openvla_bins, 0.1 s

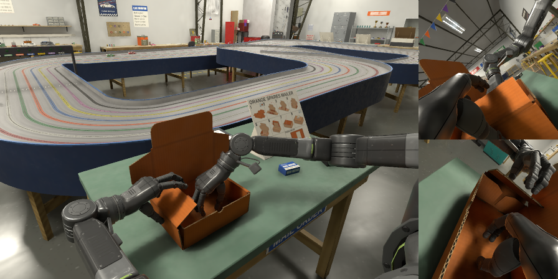R 0 213 776, -5 91 40, -88 15 -45, 36, tips 16 21 124, 24 72 126, 6 72 125, -10 40 66, -22 39 60. L -101 167 678, 59 39 71, -51 86 -5, 96, tips 15 12 123, 23 -100 125, 6 -100 125, -10 -40 65, -21 -39 59. Base. Camera 534, 1 -91 -42

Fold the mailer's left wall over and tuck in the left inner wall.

128 128 128 128 128 128 91 128 128 128 128 128 128 128 128 128 128 128 128 128 128 128 128 128 128 128 128 128 210 128 127 128 128 128 128 128 128 128 128 128 128 128 128 128 128 128 128
